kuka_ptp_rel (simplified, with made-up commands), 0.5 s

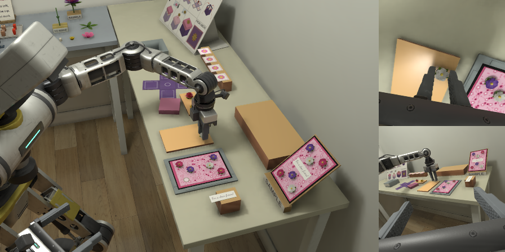R joints 6 19 37 139 -77 88 -25, 334 -200 180, 48 87 -7, 87 -49 -2, 110. L joints 99 49 -100 75 -84 89 59, 526 328 36, -1 0 -100, 55 -83 0, 24. Torso joints 288. Base. Camera 692 -668 929, -16 74 -65, 98 21 0

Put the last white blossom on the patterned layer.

R: PTP_REL {A1 -0.08, A2 -0.08, A3 -0.07, A4 0.03, A5 -0.09, A6 -0.01, A7 -0.09}
L: PTP_REL {A1 1.93, A2 -8.31, A3 -1.00, A4 6.25, A5 2.27, A6 -1.09, A7 23.29}
L: GRIP(22.0)
